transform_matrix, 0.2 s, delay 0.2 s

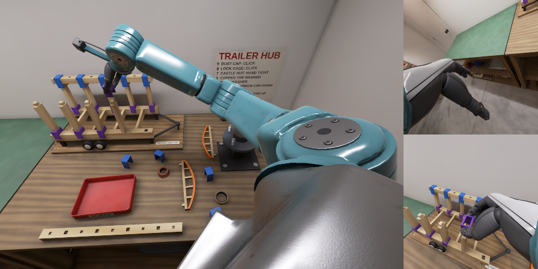R 649 -320 277, 45 35 -82, 62 -78 0, 26, tips 15 25 124, 21 66 125, 4 67 125. L 472 378 241, 0 0 -100, -100 0 0, 96, tips 15 12 123, 21 -106 124, 4 -106 125. Base. Head -54 44. Camera 98 -66 564, 42 -59 -69, -81 -58 0
right matrix: 0.640 0.624 0.449 0.649 0.514 -0.781 0.353 -0.320 0.571 0.005 -0.821 0.277; gripper: 0.026; thumb: 0.015 0.025 0.124; index: 0.021 0.066 0.125; middle: 0.004 0.067 0.125
left matrix: 0.001 -1.000 -0.001 0.472 -1.000 -0.001 0.001 0.378 -0.001 0.001 -1.000 0.241; gripper: 0.096; thumb: 0.015 0.012 0.123; index: 0.021 -0.106 0.124; middle: 0.004 -0.106 0.125
base: 0.000 0.000 0.000
head: -0.949 0.760

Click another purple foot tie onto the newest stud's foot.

right matrix: 0.640 0.619 0.457 0.650 0.513 -0.786 0.346 -0.317 0.573 0.012 -0.819 0.265; gripper: 0.011; thumb: 0.017 0.044 0.118; index: 0.021 0.053 0.121; middle: 0.004 0.061 0.123
